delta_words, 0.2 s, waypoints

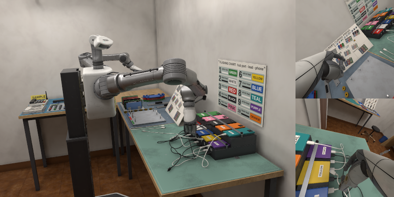R 237 529 1284, 19 95 23, -26 28 -92, 6, tips 17 35 122, 19 67 124, 7 47 80, -11 44 72. L -88 350 1951, 0 100 0, -100 0 -1, 0, tips 27 -86 102, 31 -119 131, 6 -43 70, -10 -41 63. Base. Camera 633, -1 24 97, 100 5 0

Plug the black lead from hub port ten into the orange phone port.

R right 1 down 6 away 2 tipaway 1 ccw 3 open 1t500500500i500500500m500500500r500500500 L right 0t500501501i500500500m501500499r500500500 B500500500
